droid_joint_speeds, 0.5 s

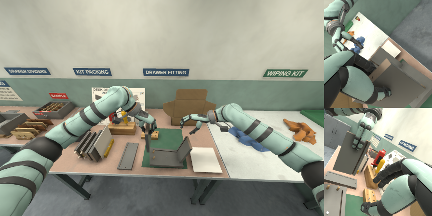R joints 52 53 -40 92 135 -63 -16, 499 -106 231, -16 49 -86, 42 82 39, 39, tips 13 14 104, 18 65 105, 4 66 105. L joints 63 44 -38 99 122 -98 0, 462 77 249, 0 1 -100, 0 100 1, 9, tips 13 -26 105, 18 -47 105, 4 -48 106. Torso joints 289. Base. Camera 126 3 631, 81 3 -59, 3 -100 0

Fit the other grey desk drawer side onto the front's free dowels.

[-0.02, -0.09, 0.04, -0.16, 0.16, -0.49, -0.56, 0.50, 0.000, 0.000, 0.000, 0.000, 0.000, 0.000, 0.000, 0.000, 0.000, 0.00, 0.00, 0.00, 0.00, 0.00, 0.00, 0.00, 1.00, 0.000, 0.000, 0.000, 0.000, 0.000, 0.000, 0.000, 0.000, 0.000, 0.000, 0.000, 0.000, 0.000]
